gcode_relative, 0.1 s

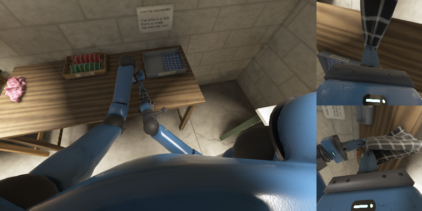R 486 -8 189, 90 5 -44, -41 -27 -87, 3. L 603 -5 178, -1 -22 -97, 0 97 -22, 2. Base. Camera 94 -13 836, 47 -9 -88, -19 -98 0

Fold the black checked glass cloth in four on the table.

T1 G91 G1 X-0.2 Y9.5 Z-6.2 A-2.6 B0.0 C1.6 S0.7
T2 G91 G1 X0.1 Y9.5 Z-5.9 A-1.6 B0.0 C0.2 S0.0
